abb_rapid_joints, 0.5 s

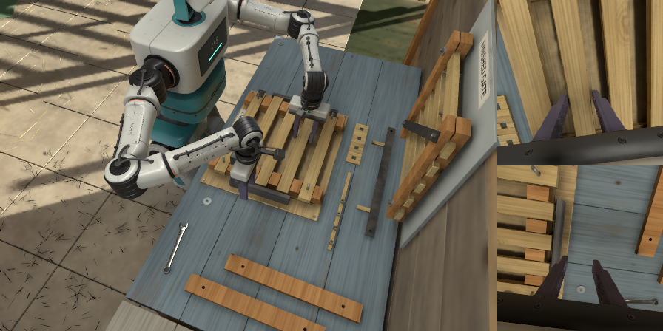R joints 90 71 -82 117 94 -97 46, 389 -330 129, 0 0 -100, 0 -100 0, 48. L joints 83 10 -87 80 83 -90 -21, 480 2 49, 0 0 -100, -100 0 0, 48. Torso joints 360. Base. Camera 594 -849 1023, -21 55 -81, 93 36 0
T_ROB_R: MoveAbsJ [90.3,71.5,-82.2,116.8,94.0,-97.2,45.7], vmax, fine, tool0;
T_ROB_R: g_MoveTo 48.2;
T_ROB_L: MoveAbsJ [83.0,10.2,-87.3,79.8,83.1,-90.1,-20.8], vmax, fine, tool0;
T_ROB_L: g_MoveTo 48.1;
Set_torso [360.4];
Set_base [0.0,0.0,0.0];

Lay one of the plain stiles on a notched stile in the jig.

T_ROB_R: MoveAbsJ [88.6,78.9,-81.5,107.0,92.0,-96.9,28.3], vmax, fine, tool0;
T_ROB_R: g_MoveTo 64.2;
T_ROB_L: MoveAbsJ [86.7,18.4,-84.7,89.1,86.8,-93.9,-9.7], vmax, fine, tool0;
